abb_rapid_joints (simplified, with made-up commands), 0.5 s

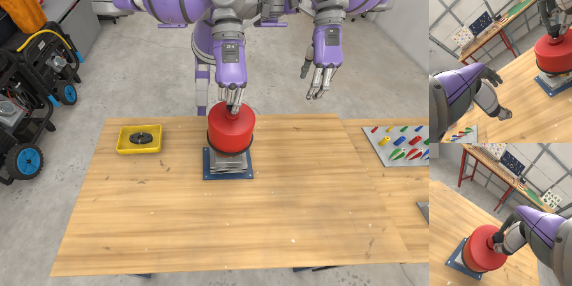R joints 145 22 -92 95 76 -84 74, 570 2 282, 1 1 -100, 100 1 1, 15, tips 14 27 124, 15 69 125, 6 45 63, -10 43 56. L joints 148 64 -90 123 80 -84 60, 491 213 273, 0 0 -100, -100 0 0, 70, tips 15 -5 124, 24 -90 125, 6 -89 125, -10 -40 66. Torso joints 342. Base. Camera 939 -57 631, -59 2 -81, 3 100 1
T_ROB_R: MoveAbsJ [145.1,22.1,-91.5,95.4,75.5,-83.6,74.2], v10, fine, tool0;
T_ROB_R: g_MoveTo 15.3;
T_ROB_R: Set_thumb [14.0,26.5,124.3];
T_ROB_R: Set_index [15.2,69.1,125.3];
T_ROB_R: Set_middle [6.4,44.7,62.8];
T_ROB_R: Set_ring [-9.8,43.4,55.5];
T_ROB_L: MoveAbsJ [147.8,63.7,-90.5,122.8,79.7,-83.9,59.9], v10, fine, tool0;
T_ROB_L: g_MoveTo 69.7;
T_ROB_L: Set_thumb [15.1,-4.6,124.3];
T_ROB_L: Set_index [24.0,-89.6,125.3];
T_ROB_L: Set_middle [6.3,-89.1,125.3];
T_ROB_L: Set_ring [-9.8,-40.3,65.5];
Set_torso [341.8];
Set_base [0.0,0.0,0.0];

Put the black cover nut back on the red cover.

T_ROB_R: MoveAbsJ [144.6,22.2,-91.7,95.8,75.1,-83.4,74.6], v10, fine, tool0;
T_ROB_R: g_MoveTo 21.2;
T_ROB_R: Set_thumb [13.8,22.6,124.3];
T_ROB_R: Set_index [14.9,73.4,125.3];
T_ROB_R: Set_ring [-9.8,43.5,55.4];
T_ROB_L: g_MoveTo 69.9;
T_ROB_L: Set_thumb [15.2,-4.4,124.2];
T_ROB_L: Set_index [24.0,-89.7,125.3];
T_ROB_L: Set_middle [6.2,-88.9,125.3];
T_ROB_L: Set_ring [-9.8,-40.3,65.6];
Set_base [0.0,0.1,0.0];
